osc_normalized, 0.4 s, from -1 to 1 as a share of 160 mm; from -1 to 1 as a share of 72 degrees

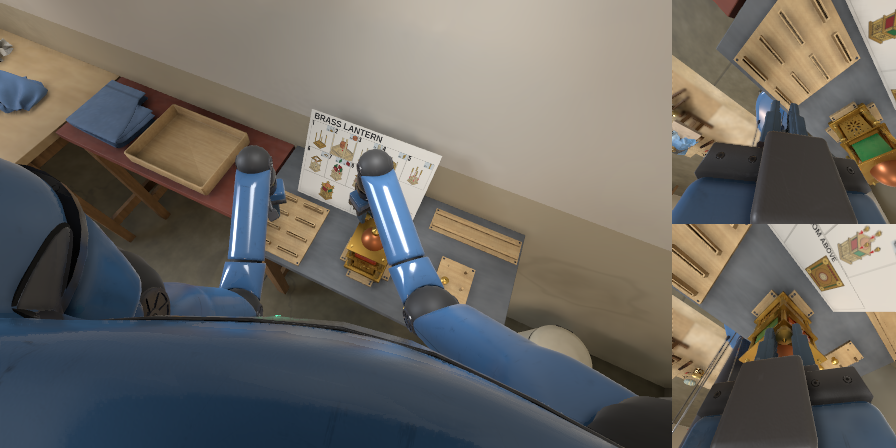R 507 39 192, 1 0 -100, 71 -70 1, 24. L 450 298 189, 0 0 -100, 42 -91 0, 13. Base. Camera 91 17 948, 43 11 -89, 26 -97 0

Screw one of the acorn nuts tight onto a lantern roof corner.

[0.000, 0.005, -0.001, 0.001, -0.003, -0.661, 0.59, 0.000, 0.000, 0.000, 0.000, 0.000, 0.000, 0.72, 0.000, 0.000, 0.000]
